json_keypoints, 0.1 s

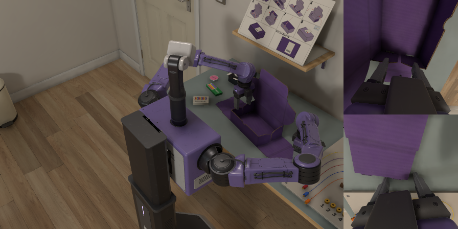R 543 -242 799, 0 -1 -100, 97 23 0, 67. L 540 141 862, 0 0 -100, -99 12 0, 65. Base. Camera -569 -929 2125, 40 64 -65, 82 -57 -6
{"right": {"points": [543.2, -240.8, 918.8, 501.0, -251.8, 798.9, 585.5, -232.3, 798.7]}, "left": {"points": [539.8, 140.6, 982.2, 497.6, 146.3, 862.1, 582.1, 135.7, 862.2]}, "base": [0.0, 0.0, 0.000]}

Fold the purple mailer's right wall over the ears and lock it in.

{"right": {"points": [545.5, -244.9, 912.7, 503.2, -254.6, 792.8, 587.5, -235.7, 792.6]}, "left": {"points": [542.8, 141.9, 970.1, 498.4, 147.6, 850.6, 584.2, 136.8, 849.6]}}
